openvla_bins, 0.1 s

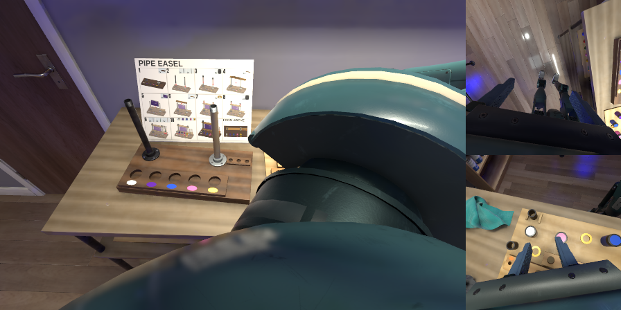R 414 17 576, 22 92 31, -90 32 -30, 46. L -388 189 161, 0 67 75, 56 -62 55, 110. Base. Head -56 48. Camera 582, 0 -67 -74

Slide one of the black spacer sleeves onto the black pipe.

147 130 136 125 122 117 107 128 128 128 128 128 128 255 128 128 128 128 128
